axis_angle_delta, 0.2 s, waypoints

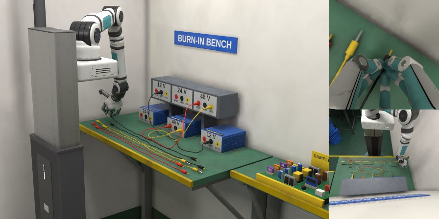R 450 449 52, 7 63 -77, 92 -34 -20, 8, tips 0 -12 145, 10 -4 145, 6 9 145, -6 12 146, -11 -6 146. Base. Camera -895 -1759 752, 60 76 -25, 78 -62 1

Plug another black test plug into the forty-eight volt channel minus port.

position: 0.1 -1.3 1.7; rotation: 0.08 -0.06 -0.99 4.0; gripper: 0.0; thumb: 0.0 0.3 -0.1; index: -0.4 0.2 -0.2; middle: -0.3 -0.3 -0.2; ring: 0.2 -0.7 -0.3; little: 0.6 0.4 -0.3
base: 0.0 0.0 0.0
